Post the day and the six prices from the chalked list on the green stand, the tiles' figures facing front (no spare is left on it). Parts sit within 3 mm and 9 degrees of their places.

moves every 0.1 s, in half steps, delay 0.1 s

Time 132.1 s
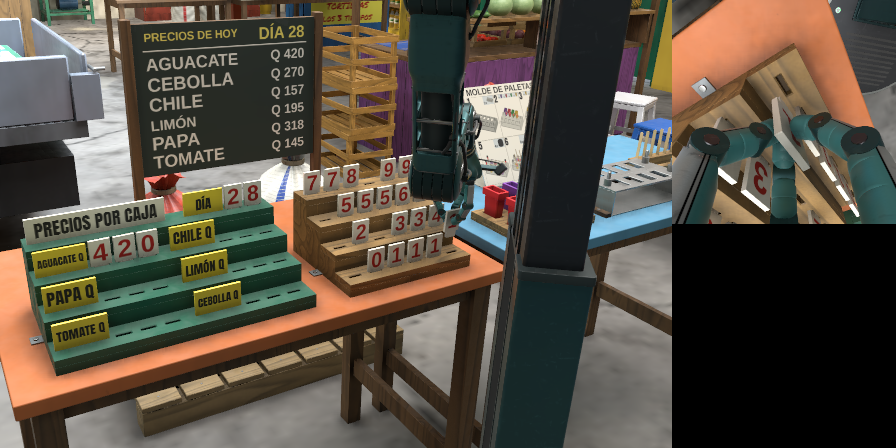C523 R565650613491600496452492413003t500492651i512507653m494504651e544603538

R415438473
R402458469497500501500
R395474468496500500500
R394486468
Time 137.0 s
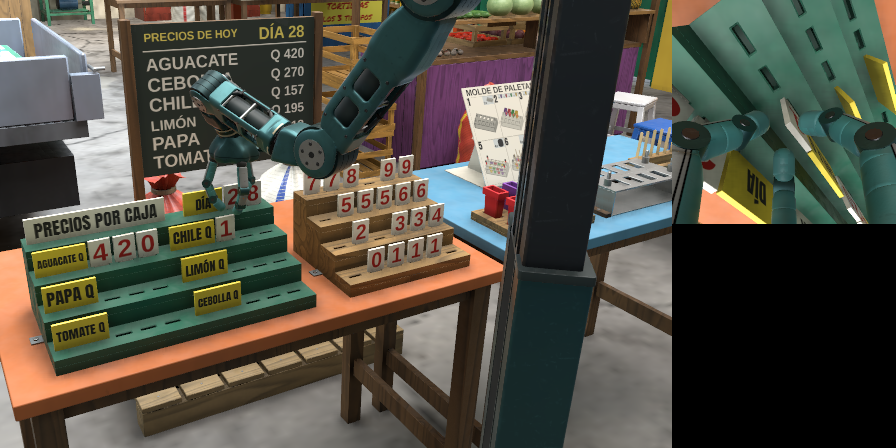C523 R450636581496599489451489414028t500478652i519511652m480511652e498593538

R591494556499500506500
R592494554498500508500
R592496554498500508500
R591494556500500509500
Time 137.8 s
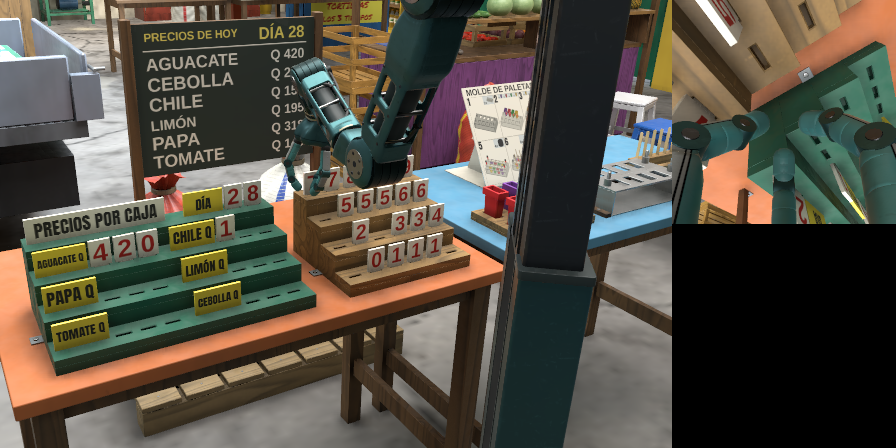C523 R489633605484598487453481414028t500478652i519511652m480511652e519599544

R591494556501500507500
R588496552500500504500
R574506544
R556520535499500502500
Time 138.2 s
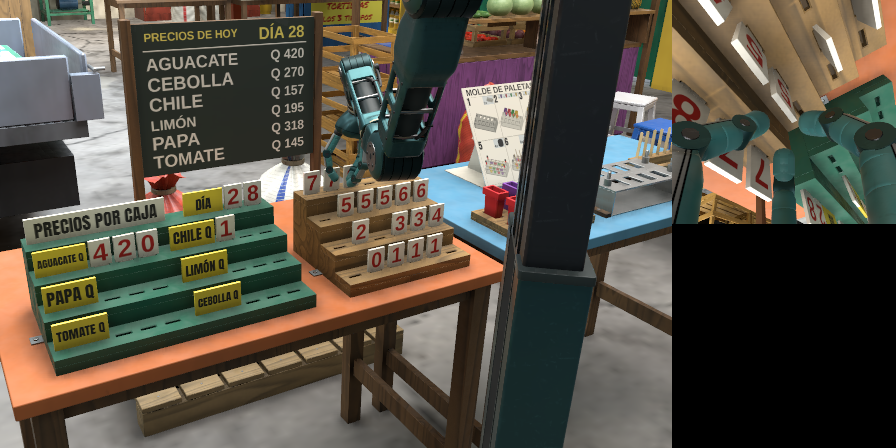C523 R508632616479597487454478414028t500478652i519511652m480511652e528597550

R534538521
R515548509
R504544502503500499500
R500532500
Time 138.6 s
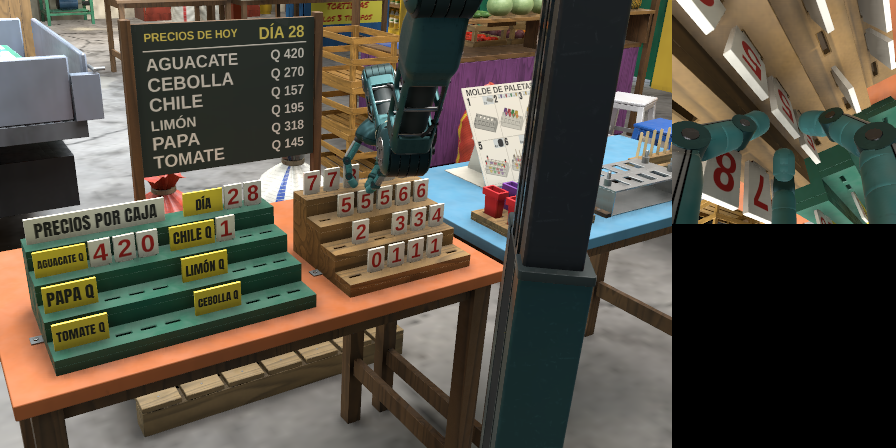C523 R517639622478596486454477414028t500478652i519511652m480511652e531597552

R501516498
hold
R500500500
hold
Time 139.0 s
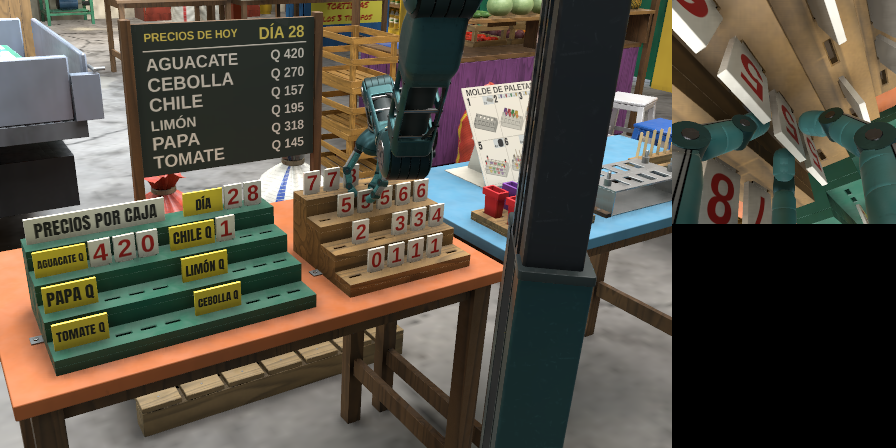C523 R517643622478597487454478414028t500478652i519511652m480511652e532598550

Rt500503500i498499500m502499500
R500504500t500505500i496498500m504498500
R499508502t500505500m504498500
R499508502t500505500i496498500m504498500
Rt500505500i496498500m504498500
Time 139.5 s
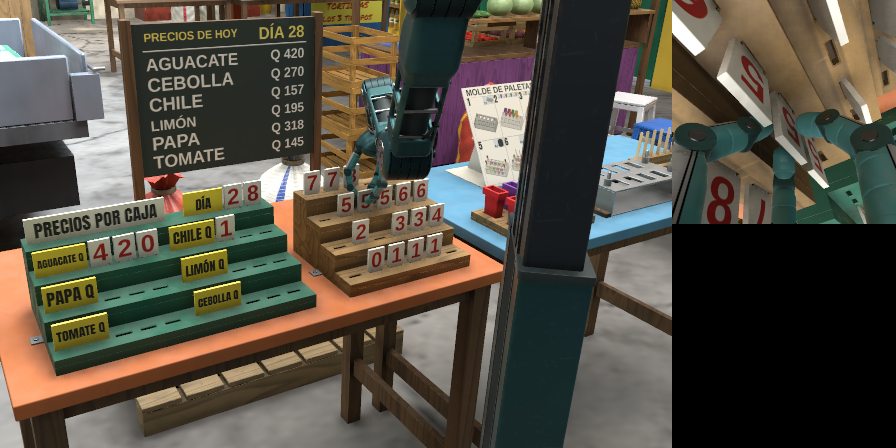C523 R517644622478597487454478414021t500482652i516509652m483510652e531598550

R500502500t500505500i496498500m504498500
Rt500505500i496498500m504498500
Rt500505500i496498500m504497500
R501498498t500500499i500500499m505497500
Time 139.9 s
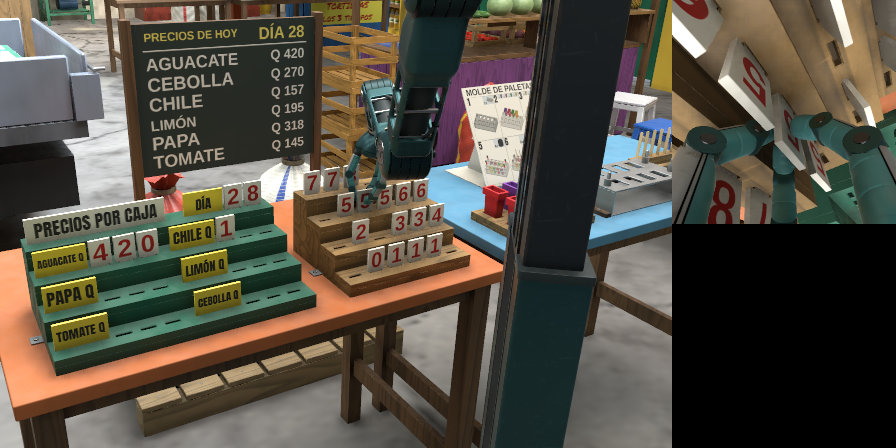C523 R517645622478597487454478414011t500488653i513507653m487507653e531598550

R500490500t500499500m505497500
R500478500i500500499m505497499
R498456499m506497499
R496436498t500506497i492495496m508496495
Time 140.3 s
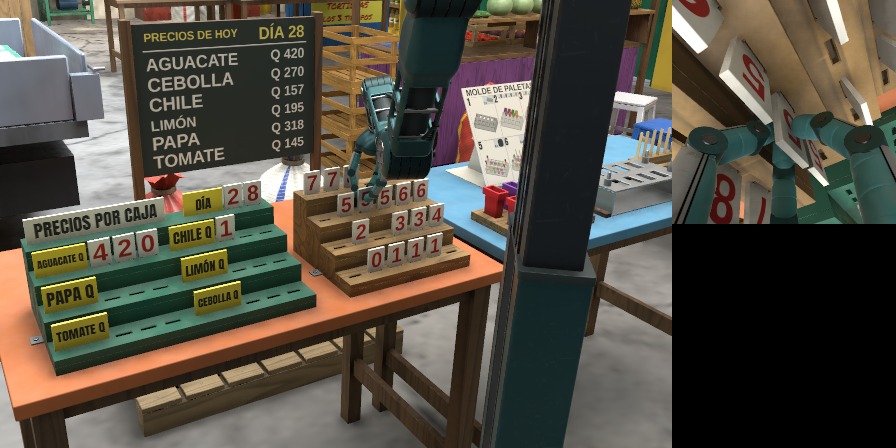C523 R517643622478597487454478414008t500488653i514508652m492505653e531597550

R486418491t500512494i485491492m514492490
R471412482t500515491i479488487m518489485
R448426469498500499500
R432448457496500498500m517490487
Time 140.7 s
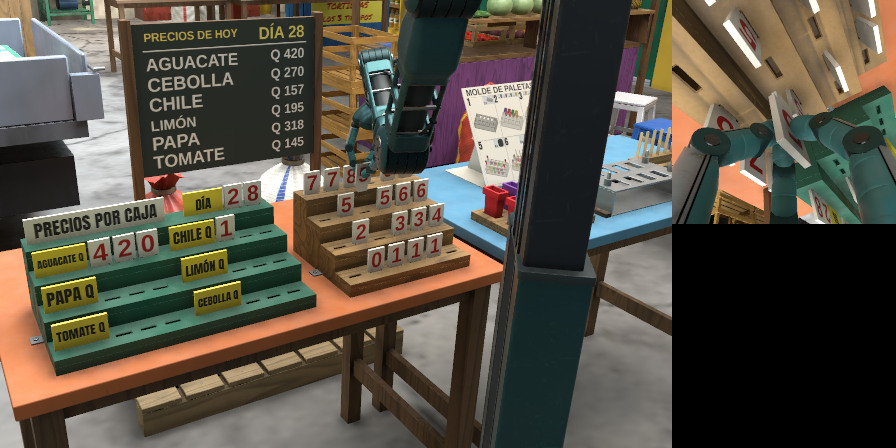C523 R514626620478597488454478414002t500492651i512507652m495503651e529596554

R417474450
R412494448496500500500
R411510445494500499500
R413520446
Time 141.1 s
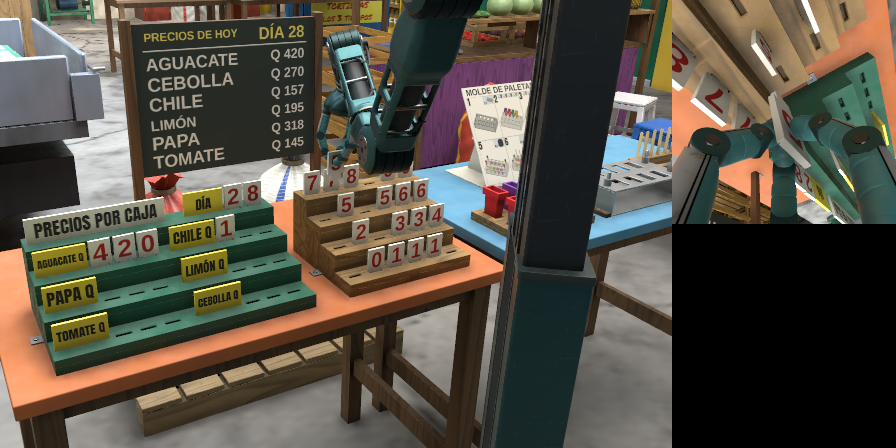C523 R497620610479597486454477414002t500492651i512507652m495503651e522596551

R415526447496500498500
R416528447496500498500
R414530448496500498500
R414530448
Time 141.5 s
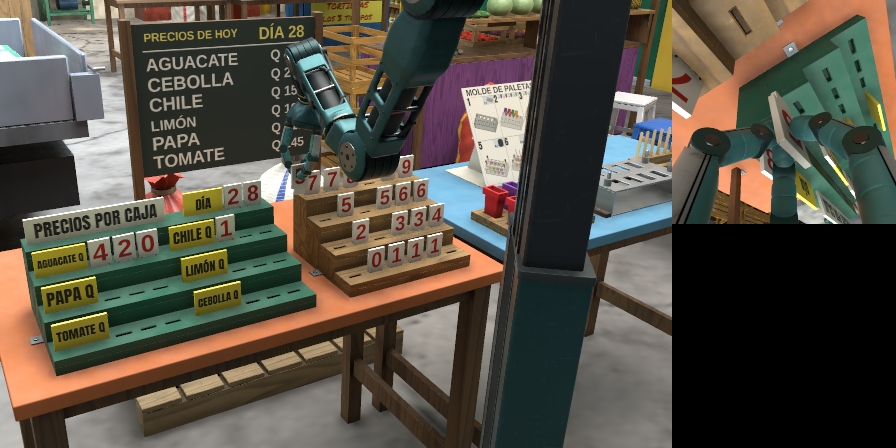C523 R478625598480597483453476415002t500492651i512507652m495503651e514597545

R416530449497500501500
R419530451497502501500
R436534461
R456538472
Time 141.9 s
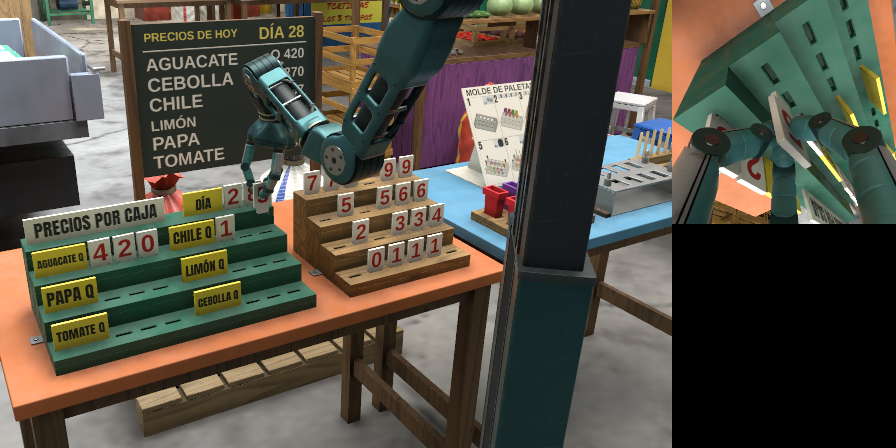C523 R460631588481596482453474416002t500492651i512507652m495503651e507596541

R478536485
R495528496
R502514501
R502504501
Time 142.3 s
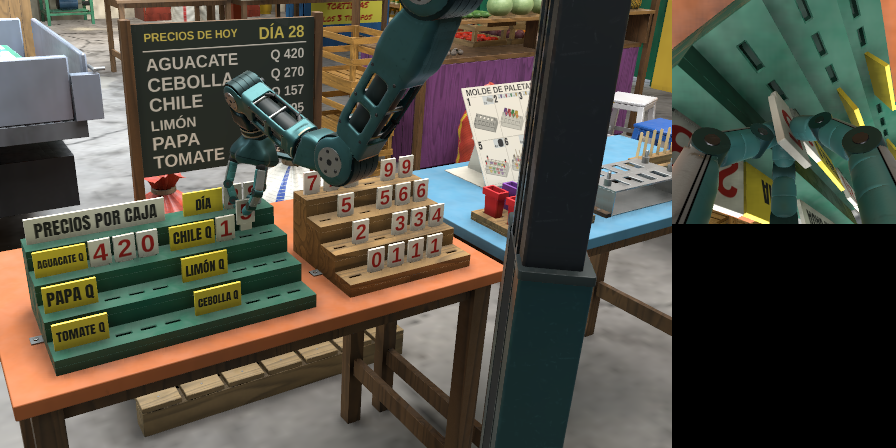C523 R454639584481596481452474416002t500492651i512507652m495503651e505596539

hold
hold
R500508500
R499516497501502498500
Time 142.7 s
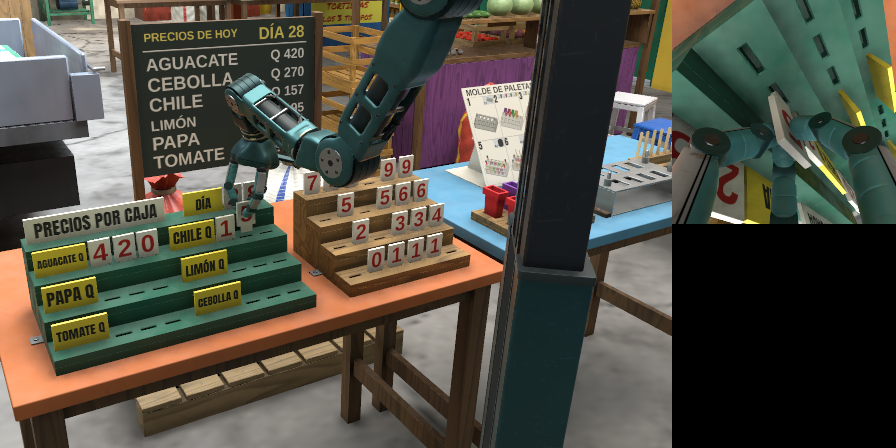C523 R454640584480596481452474416002t500492651i512507652m495503651e506596539

R499522497
R500520500500502500500
R500518500
R500514500
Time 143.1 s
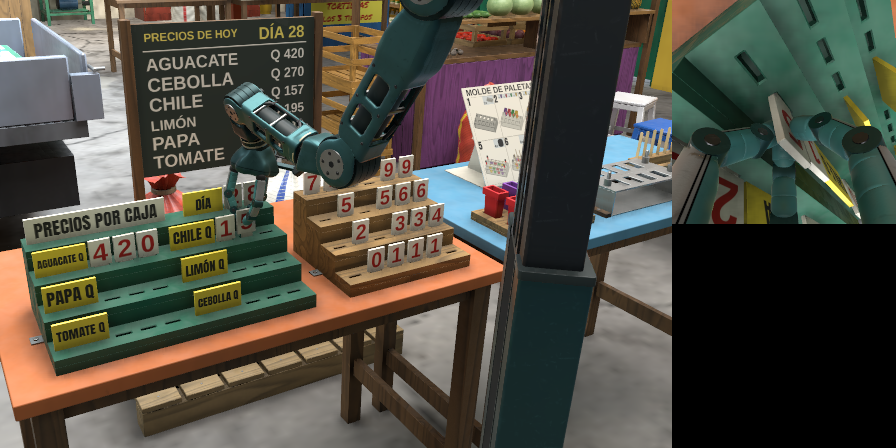C523 R454644584481596482451474417002t500492651i512507652m495503651e506596538

R500508500
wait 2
Rt500510494i483490489m515492489
R500500500t500500498i492495495m504498496
R500498500t500490501i503502499m491505500
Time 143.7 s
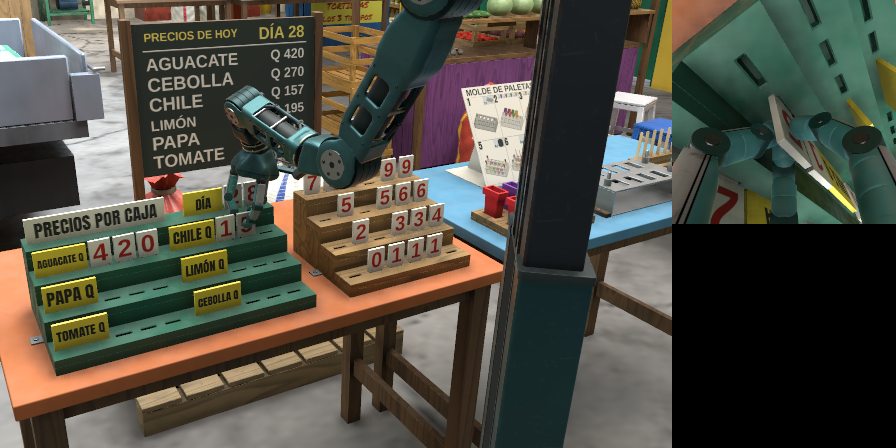C523 R454645584481596482451474417002t500492651i512507652m495503651e506597538

R500494500t500486502i507504501m486508502
R500486500t500486502i507504501m485508502
R502474501t500493501m491505501
R506454510t500499500i502501500m497501500
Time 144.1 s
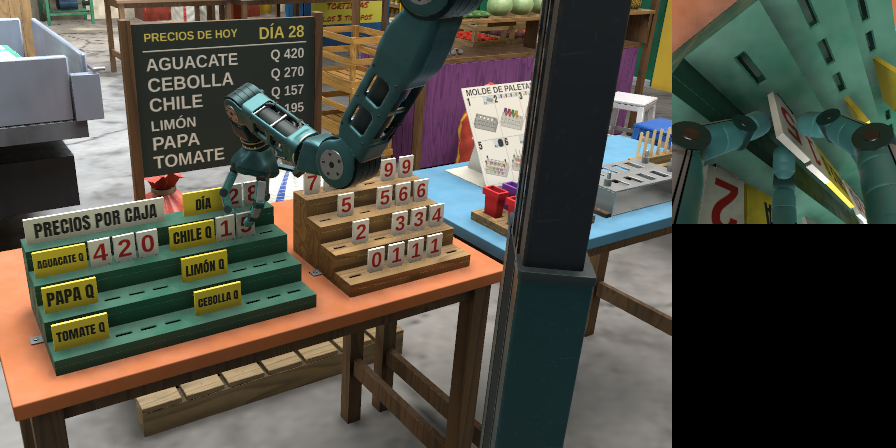C523 R454643584481596482451474417027t500477652i518511652m481511652e506597538

R515440520
R533434542502500501500
R552432560502498501500
R560434570502498501500
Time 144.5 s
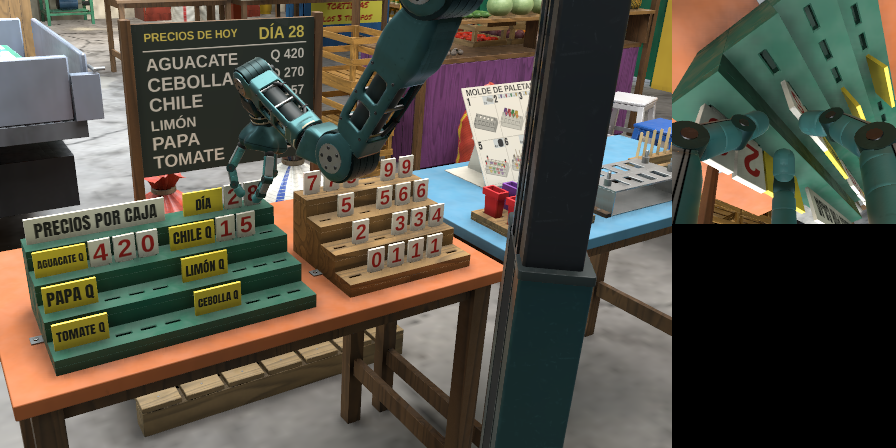C523 R459631590480597483451475416029t500478652i519511652m480511652e506595541

R561436573504498502500
R562440575504498502500
R561446573504498502500
R563462574504498502500
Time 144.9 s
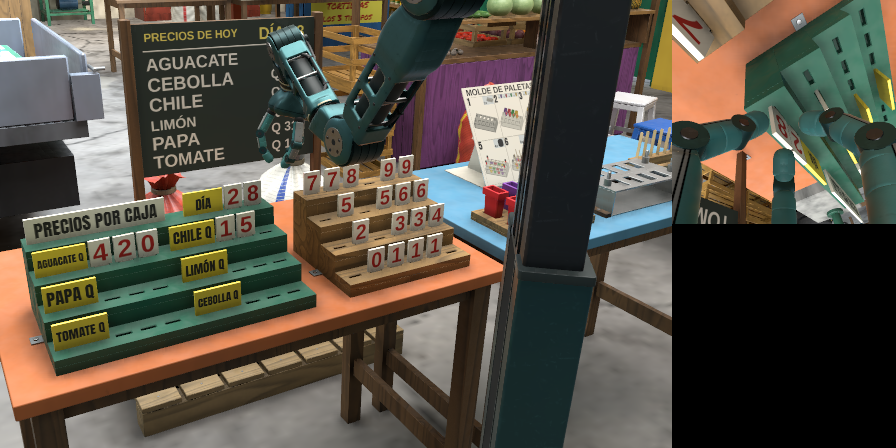C523 R473617606479596485453476415028t500478652i519511652m480511652e508591552

R561486573504498502500
R550526559
R535560543
R519578525
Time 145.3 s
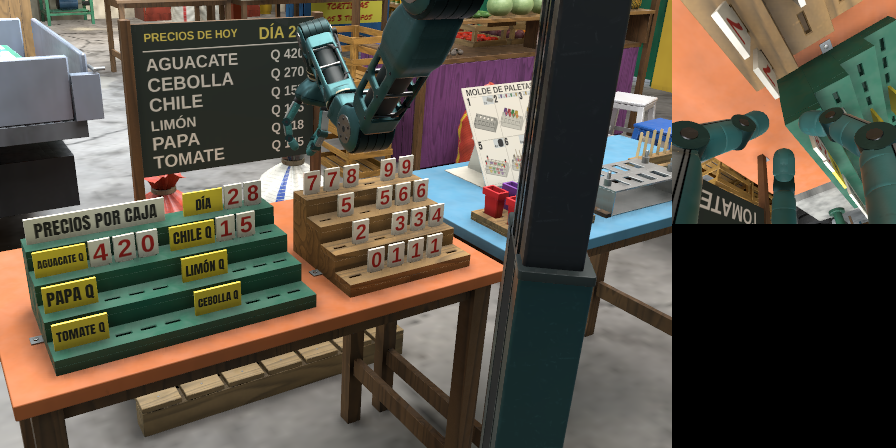C523 R484618620478596486454477414028t500478652i519511652m480511652e514588560

R506578510
R502562501
R501540498
R501518498
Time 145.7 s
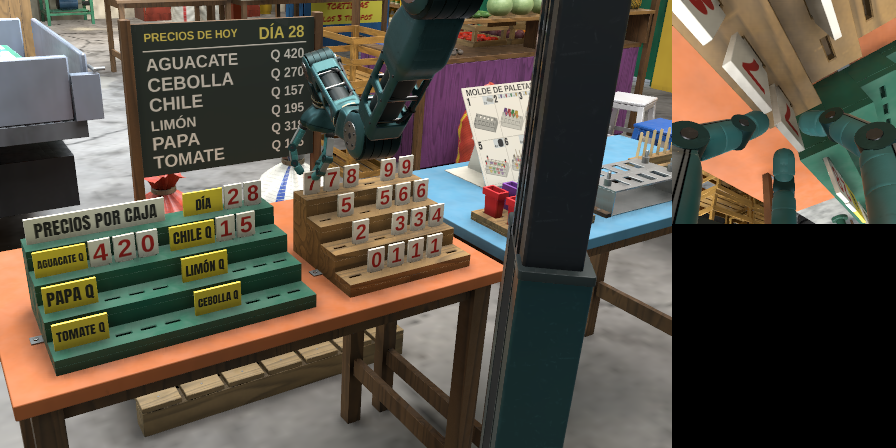C523 R486632622478596486454477414028t500478652i519511652m480511652e517591558

R500506500502500501500
hold
hold
R498502499t500502500i498499500m501499500
R498506499t500504500i496498500m503498500
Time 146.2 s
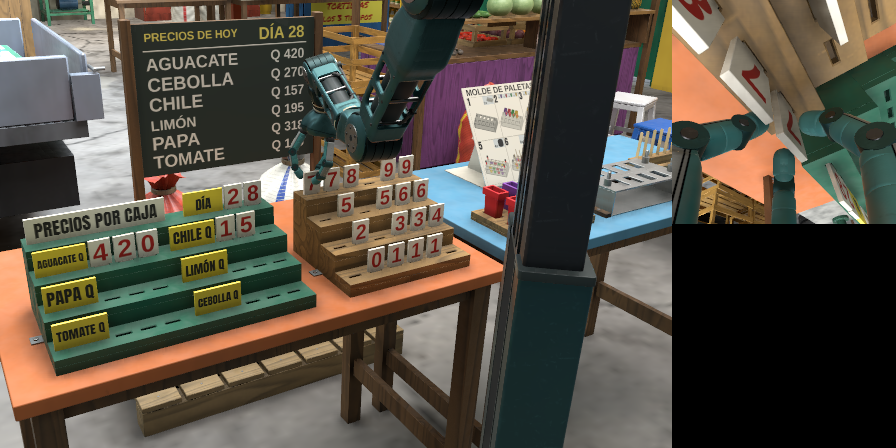C523 R486634622478597486454477414028t500478652i519511652m480511652e517591557

R498508499t500504500
R498506499t500504500i496498500m503498500
Rt500504500i496498500m503498500
Rt500504500i496498500m503498500
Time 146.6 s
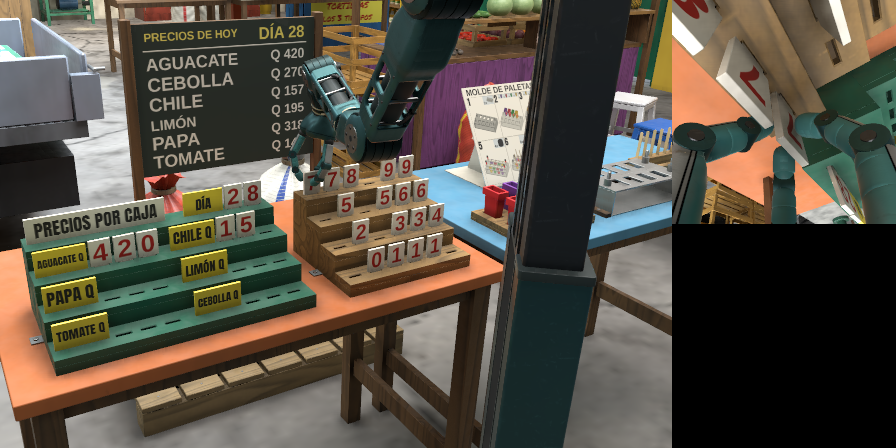C523 R486635622478597486454477414020t500482652i516509652m483510652e517591557

Rt500504500i496498500m504498500
R501498498t500504500i496498500m504498500
R503488499t500504500i496498500m504498500
R500476500t500499500i500500499m504498500
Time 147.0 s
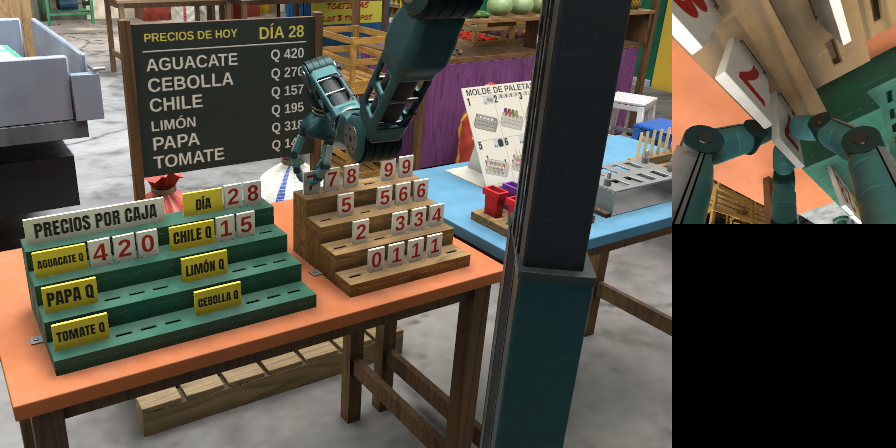C523 R486635622478597486454477414011t500487652i512507653m487508652e517592556

R497462496i500500499m504497500
R491454487t500499500m505497500
R473466463t500501500i498499499m502499499
R456484438499500497500t500507497i490494495m508495495
